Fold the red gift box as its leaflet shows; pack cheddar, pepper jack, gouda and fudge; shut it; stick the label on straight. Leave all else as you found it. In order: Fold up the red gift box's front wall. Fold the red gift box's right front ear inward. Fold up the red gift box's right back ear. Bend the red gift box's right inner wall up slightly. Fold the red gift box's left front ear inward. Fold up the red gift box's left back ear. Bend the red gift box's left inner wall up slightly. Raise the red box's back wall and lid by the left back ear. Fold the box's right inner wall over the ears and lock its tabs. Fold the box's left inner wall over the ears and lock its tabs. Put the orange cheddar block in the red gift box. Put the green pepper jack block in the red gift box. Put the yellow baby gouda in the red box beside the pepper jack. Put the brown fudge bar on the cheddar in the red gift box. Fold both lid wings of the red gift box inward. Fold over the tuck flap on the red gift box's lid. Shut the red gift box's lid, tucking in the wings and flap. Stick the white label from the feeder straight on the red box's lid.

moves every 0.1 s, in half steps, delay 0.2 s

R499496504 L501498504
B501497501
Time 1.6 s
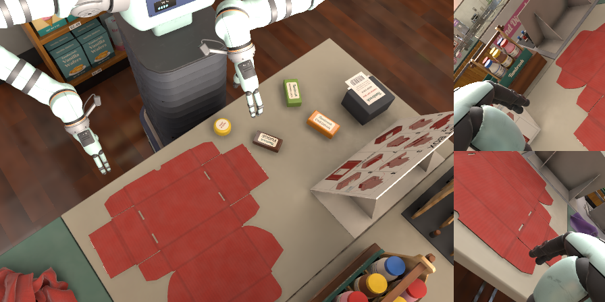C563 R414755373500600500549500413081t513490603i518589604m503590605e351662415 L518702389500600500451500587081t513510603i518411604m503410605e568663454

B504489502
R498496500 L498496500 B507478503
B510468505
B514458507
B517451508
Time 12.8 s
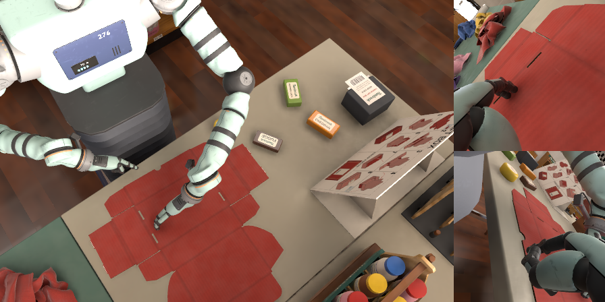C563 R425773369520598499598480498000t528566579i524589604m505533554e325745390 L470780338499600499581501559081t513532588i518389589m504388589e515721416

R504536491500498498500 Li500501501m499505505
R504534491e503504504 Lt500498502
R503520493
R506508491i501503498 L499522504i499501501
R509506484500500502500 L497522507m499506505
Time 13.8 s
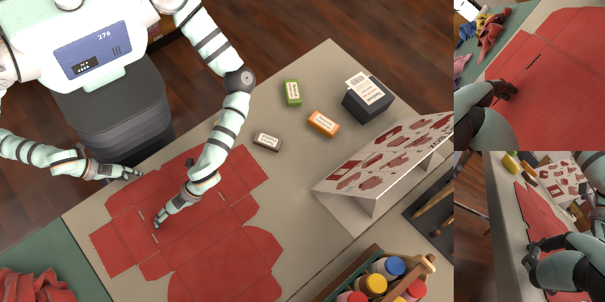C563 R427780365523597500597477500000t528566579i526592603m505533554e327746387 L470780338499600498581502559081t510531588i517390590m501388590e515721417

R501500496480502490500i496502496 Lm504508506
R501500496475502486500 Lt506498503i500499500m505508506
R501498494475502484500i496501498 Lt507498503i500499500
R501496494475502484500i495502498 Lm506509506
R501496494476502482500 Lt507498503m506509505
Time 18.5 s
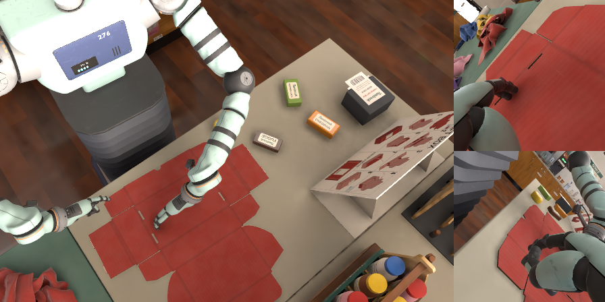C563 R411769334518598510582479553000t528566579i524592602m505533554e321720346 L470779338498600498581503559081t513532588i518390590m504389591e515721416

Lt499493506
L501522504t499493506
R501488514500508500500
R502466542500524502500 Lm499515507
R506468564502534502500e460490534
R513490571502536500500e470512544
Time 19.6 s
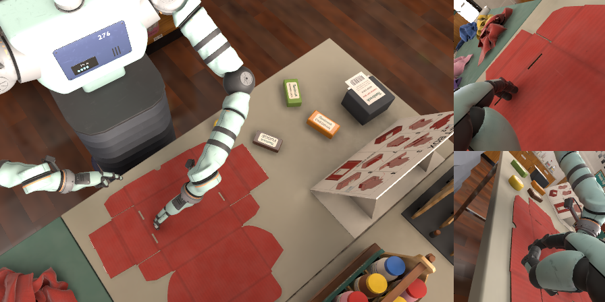C563 R417768356521598503596479516000t528566579i524592602m505533554e314725360 L470779338498600498581503559081t513532588i518390590m503389591e515721416

R535520536498516500500
R524512518500510500500 Lt500493507m500515507
R509506506
hold
hold
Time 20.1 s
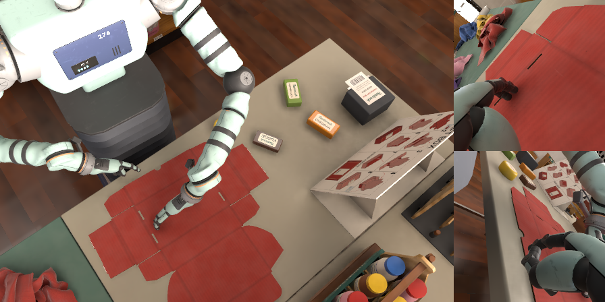C563 R426774367521598500598479499000t528566579i524592602m505533554e323743379 L470779338498600498581503559081t512532588i518390590m503389591e515721416

hold
R500516500 L502526502
R500530500 L502528502t500492506
R502528498 Lt499492506
R503520493
R506510489 L501528506
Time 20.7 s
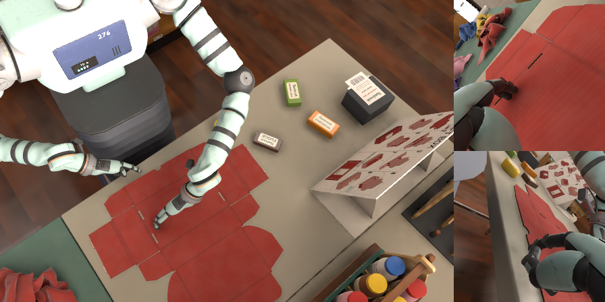C563 R426778367521598500598479499000t528566579i524592602m505533554e323743381 L470779337499600498581502559081t513532589i518390590m504389590e515721416

R509504484 L500528508m500516508
R511504482 L498526509
R511502484i499498501 L498526509
R508502488 Lt503492507
R504504491498502502500i496500500
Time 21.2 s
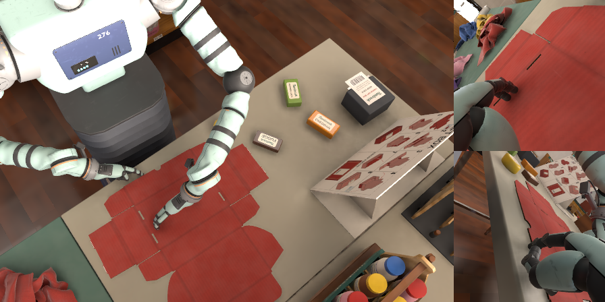C563 R427780365522598500598478499000t528566579i526593602m505533554e324743379 L469780338499600498581502559081t510531588i518390590m501389590e515721417

R502504491489502496500i494502500 Lt505492506m504516508
R503504493480502490500 Lt506492506
R503502493475502486500i493502500 Lt507492506m505517508
R502502491475502484500i492503499
R504500491475504484500 Lt508492507m506517509
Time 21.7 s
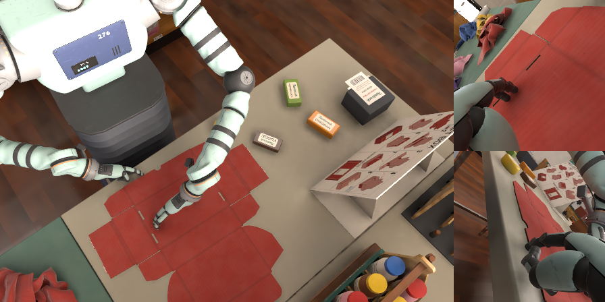C563 R428780364527596493596473502000t528566579i529590603m505533554e323743381 L469780338499600498581502559081t509531588i518390590m500389590e515721417

R504500491475504484500i491504499
R504498491475504484500i490504498 Lt508492507m506517509
R506496489477504484500i490505498 Lt509492507m507517509
R506494489479504484500 Lm507518508
R506490489479504484500i492504498 Lt509492506m507518508
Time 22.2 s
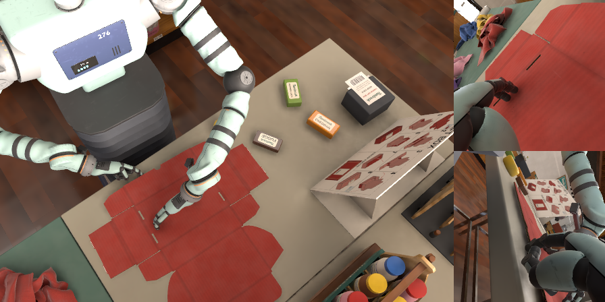C563 R429780363541586471591460511000t528566579i527590603m505533554e320742389 L469779338499600498581503559081t510531588i518390590m501389590e515721417

R508484488486504488500 L498528509m507518508
R510478486493504495500i493503499 Lt509492506
R509474484 L499528506m507518508
R509470484 Lt509492507
R513468481504502499500i495502499 L501528504t509492507m507518508
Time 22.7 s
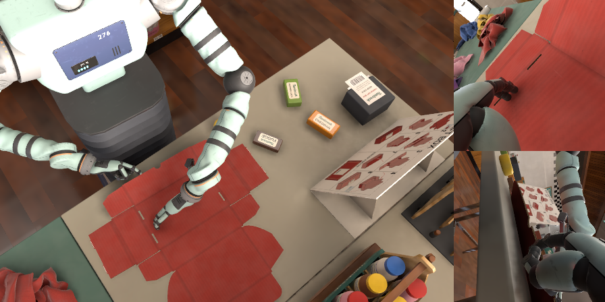C563 R430777361550576458586453517000t528566579i522592601m505533554e319742392 L470779338498600497581503559081t512532588i518390590m502389591e515721417

R514468477506502501500i496503499
R514470467507500505500e516508464 L501528504
R513472459512496510500e514502436 Lt506491507m504518508
R513476453517492515500i497502499e517490407 Lt505491507
R514480446520490519500i497501500e520478388 Lt504491507
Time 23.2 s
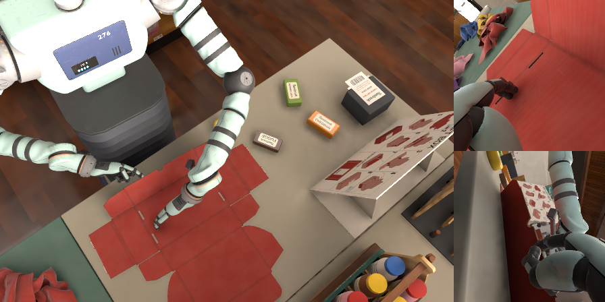C563 R433770356548578460588455516000t528566579i521593601m505533554e322743387 L470779337498600498581503559081t515532588i518390590m506389591e515721416

R514488444520486521500i498500500e522462378 Lm502518508
R516494444520484521500i498498501 Lt503491507
R516498442522484520500 Lt502491507
R516504442522486518500i498495502 Lm501518508
R514510446520486519500i499495502 Lt502491507
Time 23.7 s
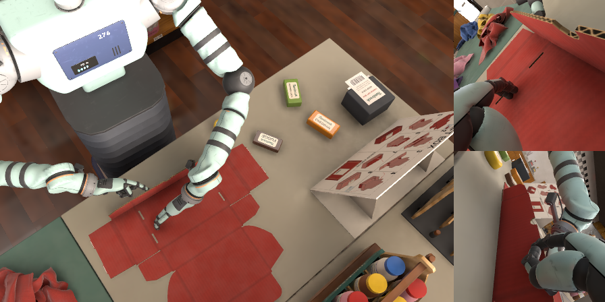C563 R436767344537591479592467521000t528566579i522597600m505533554e328735356 L470779337498600498581503559081t515532588i518390590m506389591e515721416

R515514452519484517500i499494502 Lt501491507m501518508
R513514461517484515500i499495502 Lm500518508
R509510472514482512500i498494502
R503504481510480508500 Lt501491508
R496498491505480507500
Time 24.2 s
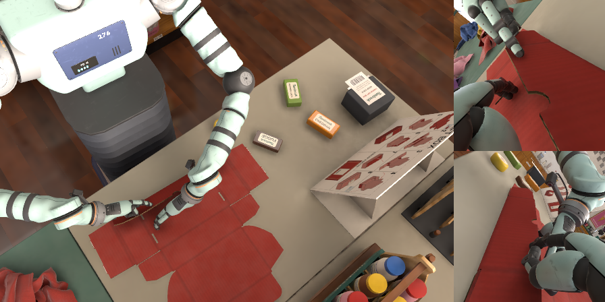C563 R440770332524597501592477532000t528566579i526596600m505533554e339723336 L470779337498600498581503559081t514532588i518390590m505389591e515721416

R482488499503480506500 Lt501490508
R465482509501480504500i496492503 Lm500518508
R450486517500484502500i497493503
R441494523500490500500i498494502 Lt500490508
R430502517 Lt500490508
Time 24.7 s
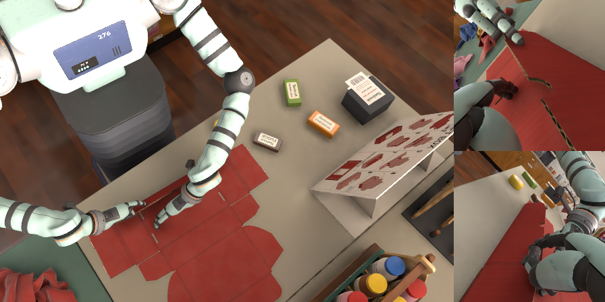C563 R436768332518598510585479548000t528566579i523592602m505533554e341720333 L470779337498600498581503559081t514532588i518390590m505389591e515721416

R422506507500498502500i500498501 Lt499490508
R424508494 Lm499517508
R435508488i502504499
R464504491i502505498
Ri502505498
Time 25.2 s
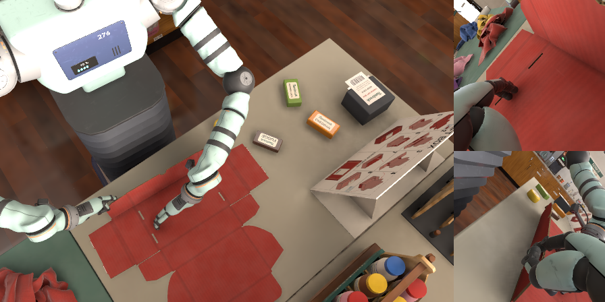C563 R417768335518598510583479552000t528566579i522587604m505533554e325714339 L470779337498600498581503559081t513532588i518390590m504389591e515721416

hold
hold
hold
R512506477504500497500
R524512457505500495500 Lt499489508
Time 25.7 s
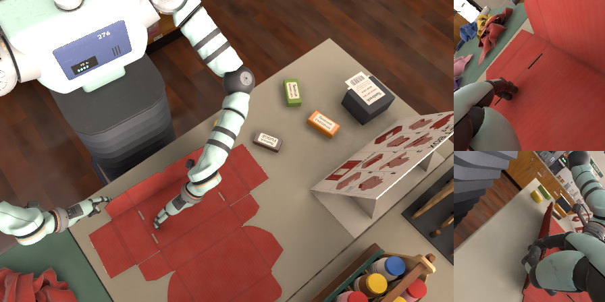C563 R412769334518598511583479553000t528566579i524592602m505533554e322712340 L470779337498600498581503559081t513532588i518390590m504389591e515721416

R539508456
R551498466500500498500
R559492477
R561494489
R561498501
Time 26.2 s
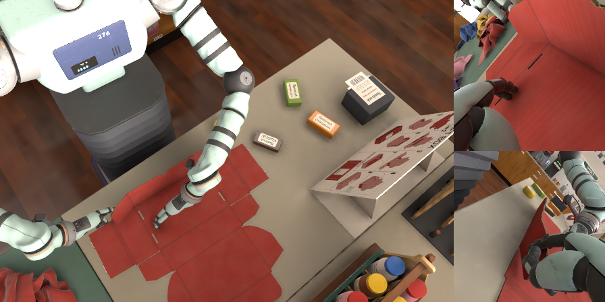C563 R420770326521597513582476552000t528566579i524592602m505533554e331717336 L470779337498600497581503559081t513532588i518390590m504389591e515721416

R559502513
R552508529
R542514537
R530516539i500502499
R518516539
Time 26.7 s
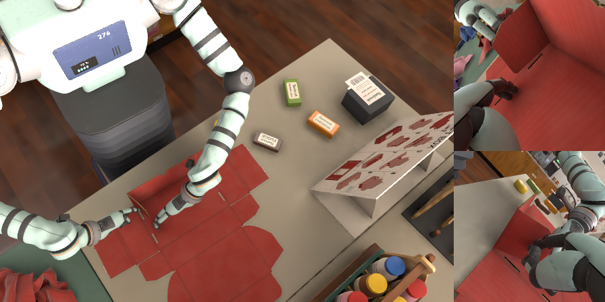C563 R435771328520597513582476552000t528566579i524591602m505533554e343722333 L470779337498600497581503559081t513532588i518390590m504389591e515721416

R510512531i500502499 Lm499517508
R503504518500502500500
R491486494500510502500
R479466473501518504500
R468458469499522506500i501500500 Lt499489509
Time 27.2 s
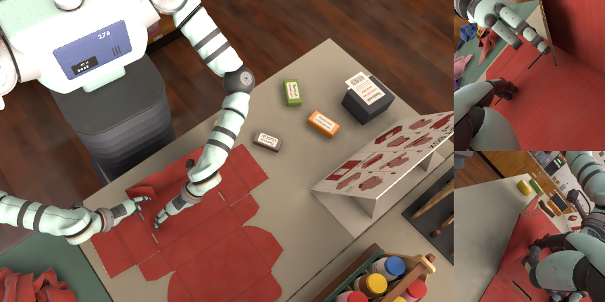C563 R440774337521597512582476552000t528566579i523593602m505533554e345725335 L470779337498600497581503559081t513532588i518390590m504389591e515721416

R458458473496526509500
R451466479496530509500
R450476481498532509500i500499500
R463486476499534506500
R480496469501534504500
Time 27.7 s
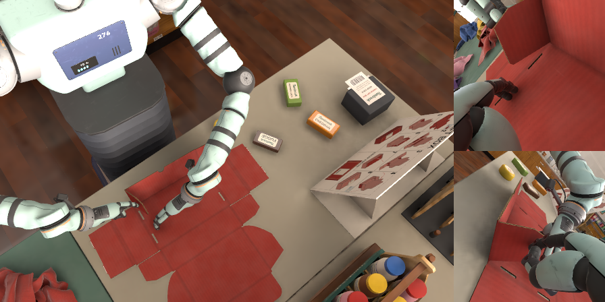C563 R430764330517598505593483532000t528566579i524593601m505533554e332714334 L470779337498600498581503559081t513532588i518390590m504389591e515721416

R497502460501534504500
R508504454500534502500
R510504453498534500500 Lt499488509
R510506455498534502500
R510506455500534502500
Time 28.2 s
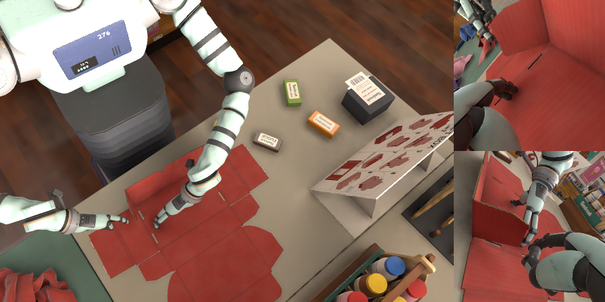C563 R425763321514599501599486500000t528566579i524592602m505533554e327711335 L470779337498600498581503559081t513532588i518390590m503389591e515721416

R512506453500534500500
R513512451500528500500 Lm499516508
R515520448498520502500
R516528444498510502500
R518532444 Lt500488509
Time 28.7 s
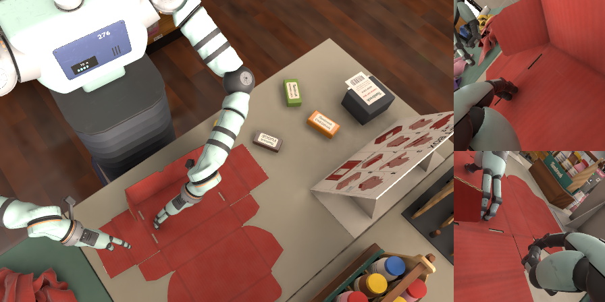C563 R428765308512599497594487470000t528566579i524592602m505533554e331716336 L470779338498600497581503559081t513532588i518390590m503389591e515721416

R516528454
R513520469
R505510483
hold
hold
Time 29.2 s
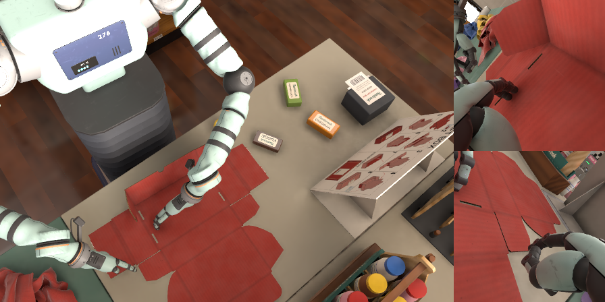C563 R431773296511599496593488466000t528566579i524592602m505533554e339719333 L470779337498600497581503559081t513532588i518390590m504389591e515721416

R502500500
R502504500
R499520496500502500500
R497534494
R500530498
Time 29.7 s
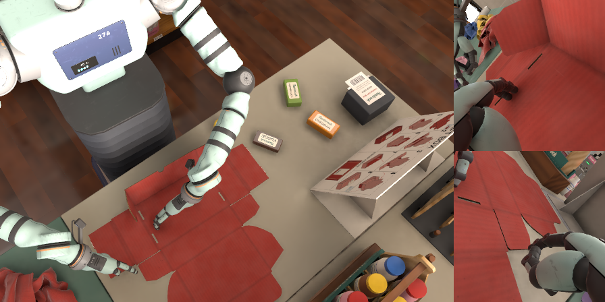C563 R432774295511599496593488465000t528566579i524592602m505533554e340719333 L470779337498600498581503559081t513532588i518390590m504389591e515721416

R502520500
R509510502 Lt499487509
R511506506i500499501
R513504506
R513504506 Lm499516507
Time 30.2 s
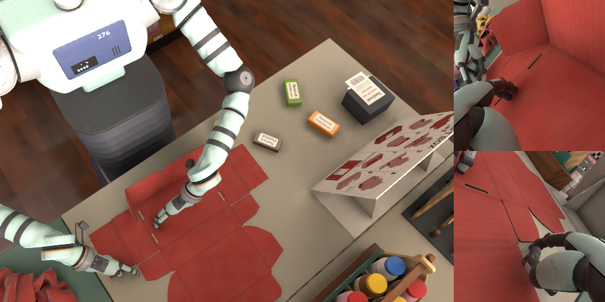C563 R432779295512599495593487465000t528566579i523593601m505533554e341722335 L470779338498600497581503559081t512532588i518390590m503389591e515721416

Ri502498501
R504506501502498502500 Lt500487509
R504506501507498495500
R504506501512498488500 Lm500516508
R504504501514498485500
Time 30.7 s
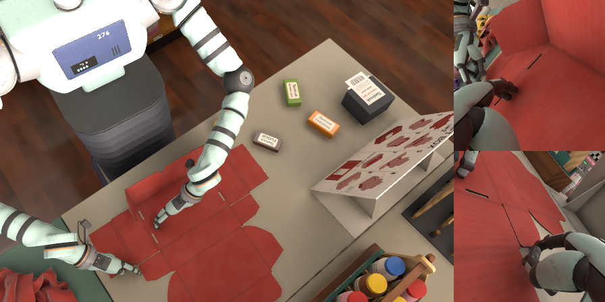C563 R433779296514599496592486464000t528566579i521592602m505533554e342723335 L470780338498600498581503559081t512532588i518390590m503389590e515721416

R505502503513498483500i505501500 Lt500487509
R505500503513498483500i505502499
R505498503511500484500
R507494505511500484500i506502499
R509488504512498486500i506503499 Lt500487510
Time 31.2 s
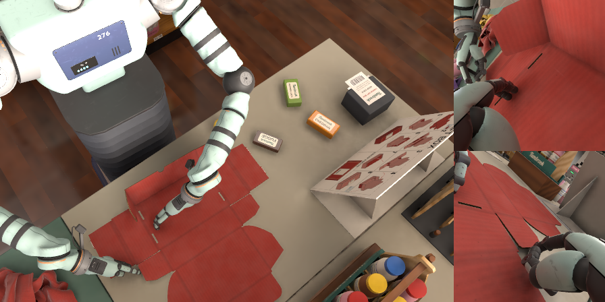C563 R434780296529595507589476462000t528566579i522590603m505533554e340724336 L470780337498600498581503559081t513532588i518390590m504389590e515721416

R511484506510496486500i507504498
R514478510508496486500i507504498 Lm499516509
R518474511508498488500i506504498 Lt499487510
R521472512506498491500
R523472512503494493500i503502499
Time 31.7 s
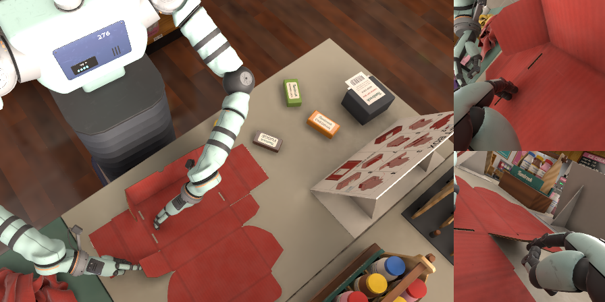C563 R437775298542589516586467460000t528566579i527592602m505533554e340727338 L470779337498600498581503559081t513532588i518390590m504389590e515721416

R527472511499490494500i501501499
R533476512495484495500
R537484513491480498500i499501500
R541490515487478505500i499501500
R541494515481476510500i498500500
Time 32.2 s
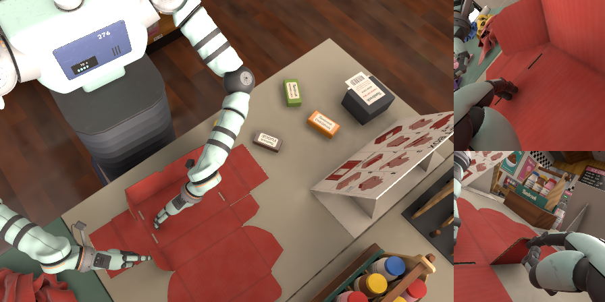C563 R444768302545587519587462469000t528566579i529593601m505533554e343727337 L470779337498600498581503559081t513532589i518390590m504389591e515721416

R534498510484480511500i498500500 Lm499516508
R525500505488484510500i498500500
R521498504490486510500i497500500
R519500505490488510500 Lt500486509
R519502505490488510500i497500500
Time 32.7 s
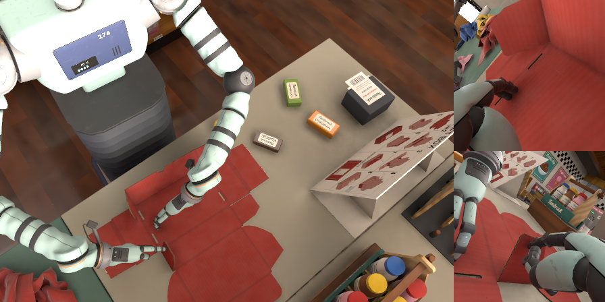C563 R453768305534593514594467491000t528566579i526593601m505533554e352725333 L470779337498600498581503559081t513532589i518390590m504389591e515721416

R521502504490486512500
R519504505490486512500i499500501
R519506505490486512500
R525514505490482512500i500499500
R531522504488476512500
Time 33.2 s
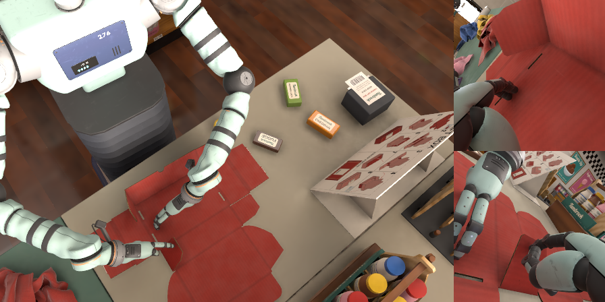C563 R457769307523597508597476506000t528566579i523593602m505533554e359722329 L470779337498600497581503559081t513532588i518390590m504389591e515721416

R529528501490474512500i501499500
R522530498494474509500
R515522495497474505500 Lt499486510
R509510492498478502500i501501500 Lm498516508
R500490490498484502500
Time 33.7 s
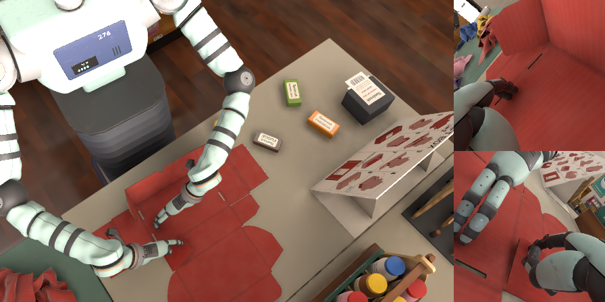C563 R464776307512599504594487530000t528566579i524592602m505533554e373722329 L470779337498600497581503559081t513532588i518390590m504389591e515721416

R492472489498490500500 L502526502
R481460483 L502512502
R469456477500502502500 L501498504
R459462475502510502500 L498488502
R447470477502516500500i500499500 L494484499t500491507
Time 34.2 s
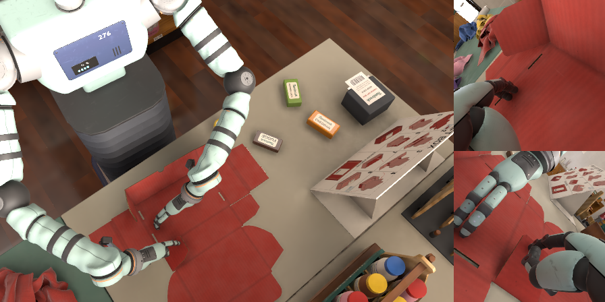C563 R461770304512599504591488540000t528566579i524593602m505533554e376719327 L470779338499600498581502559081t513529590i518390590m503391592e515721416

R430480476500524500500 L475486486t500496503m500506502
R419490479500528500500 L454488474t500501500m501497498
R415496492500530500500e408488509 L445492466t500509494m501488494
R414500506500532500500e403484516 L447496465t501511493m501487494
R415502514500532500500 L468508480t501509493m501490495
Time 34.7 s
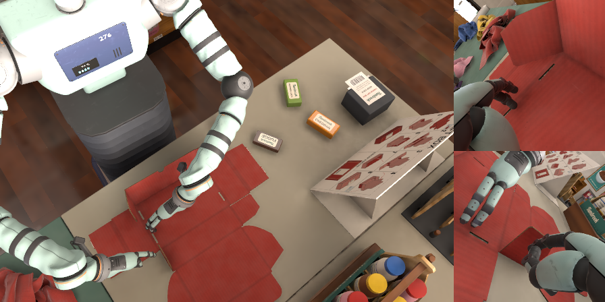C563 R444764297512599502597488520000t528566579i524592602m505533554e357716325 L463776333499600500581501559081t512520598i518390590m502402597e513719412

R418500518502532500500 L491520496
R420502519502532500500 L503522504t500503497
R422504521500530500500 L503518504
R427514522500526500500 L501518504
R434522518500524502500 L501520504
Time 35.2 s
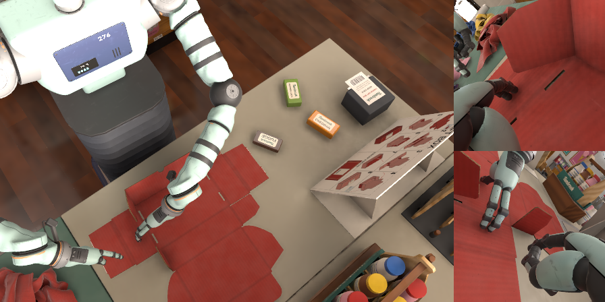C563 R420765300513599498599487489000t528566579i524592602m505533554e330709332 L458779329499600499581501559081t513531589i518390590m504389590e506720407

R440528517502522502500 L503520504t499500500
R446530516502520500500
R456524514500516500500 Lt499499500m501502503
R467516510500510500500
R483508505500506502500
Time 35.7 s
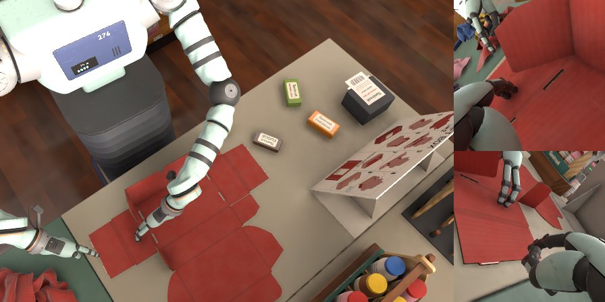C563 R403772305512599496594487468000t528566579i524592602m505533554e316704342 L457780329499600499581501559081t513532589i518390590m503388589e505721406

Lm500503504
Lt500499501m500504504
hold
Lm500505504
R502498500e499524514 Lm500505505
Re497548529
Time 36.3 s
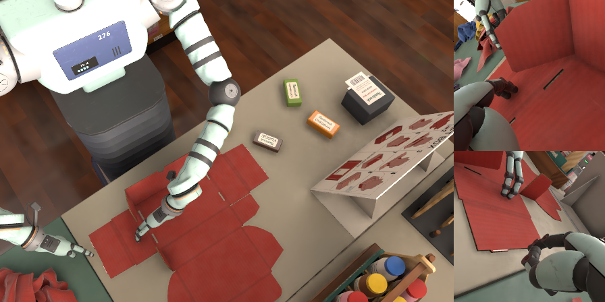C563 R400773306511599496593488465000t528566579i524592602m505533554e313704345 L457780329499600498581502559081t513532588i518390589m504387589e505721406

Re499558537 Lt500499502m500506506
Re503562540
Re507552535 Lt500499502
R500500500 Lm500507505
hold
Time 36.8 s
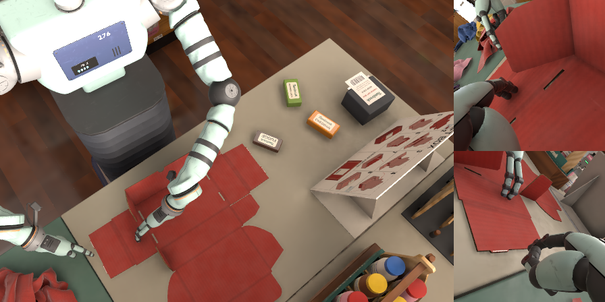C563 R400773306511599496593488465000t528566579i524592602m505533554e313716352 L457780329499600498581502559081t513532588i518390590m504388590e505721406

hold
R500500500 Lm500507505
R500516498 Lt500498502m500508505
R497530496
R500528500
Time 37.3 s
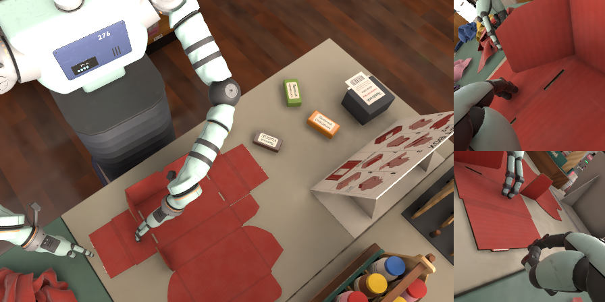C563 R399774306511599496593488465000t528566579i524592602m505533554e313719354 L457779329498600498581502559081t513532588i518390590m503388590e505721407

R503518504
R509508504 L501520504t499498503
R514504508 L498520502m500509506
R514504510 L498520500
R512504508 L498520498
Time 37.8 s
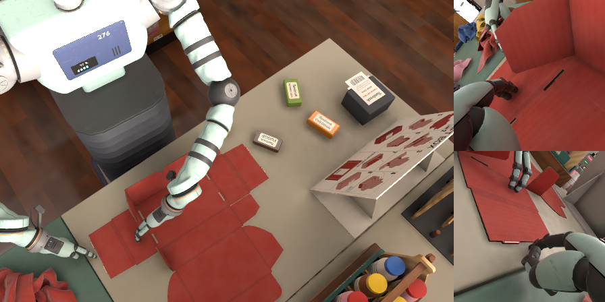C563 R400779307512599495593487465000t528566579i523593602m505533554e315722355 L457779329499600498581502559081t512532588i518390590m503388590e505721406

Lt500497503
R505506503502498500500
R504506501509498492500
R504506501514498485500e502502500
R504506501515498481500i505502499
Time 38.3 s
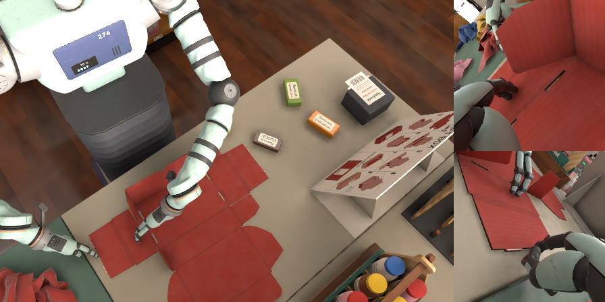C563 R402779308514599496592485464000t528566579i520591602m505533554e315724356 L457779328498600498581503559081t513532588i518390590m504389591e504721406

R504506501516498479500i506503499
R505502503516498479500i507504499
R505498503516496479500 Lt498496504
R507494505514496479500i508505498
R509490506513498481500i508504498
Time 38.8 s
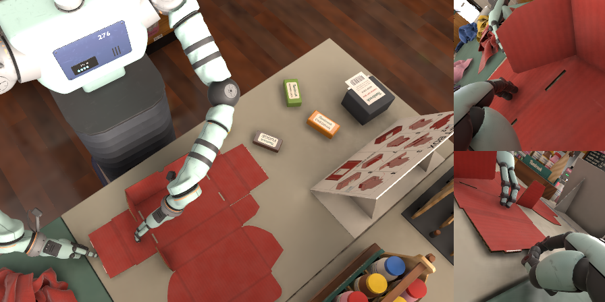C563 R403780308533594510588473461000t528566579i520589603m505533554e316725358 L457779328498600498581503559081t514532588i518390590m504390591e504721406

R514484508512498486500i509504498 L499522504m499507505
R516478509508496488500i509505497 L501522506
R518472511506498491500i507504497 L503522506
R519470513505498493500 L505522505
R521470514503498495500i505502499 Lt499496505
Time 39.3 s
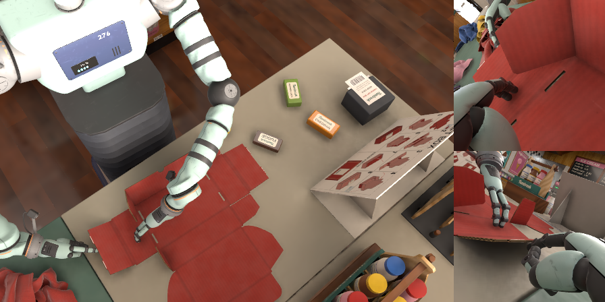C563 R405776310547586520583464458000t528566579i527592602m505533554e317729360 L457779328498600498581503559081t512532588i518390590m503390591e504721406

R523472514i502503499 L505522505m500507506
R518478511498500502500i501503499
R509486506495500505500i499502500 L505522505
R493492493490498512500i499502500
R474492480486498521500i499501500 Lt499496503
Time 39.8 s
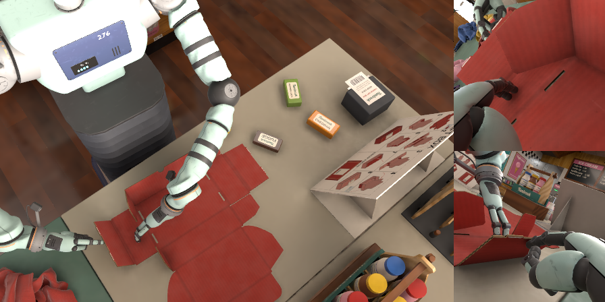C563 R410770314548585520583464458000t528566579i529593601m505533554e316727359 L457779328499600498581502559081t512531590i518390590m503389591e505721406

R469480477484500523500i499502499 L505522505502500500500m500508505
R476466480484498523500i500502499
R502452491487486519500i497499500 Lt500496503m500509505
R531444500490474512500i497497501 L505522505
R542442504491468508500i497497501
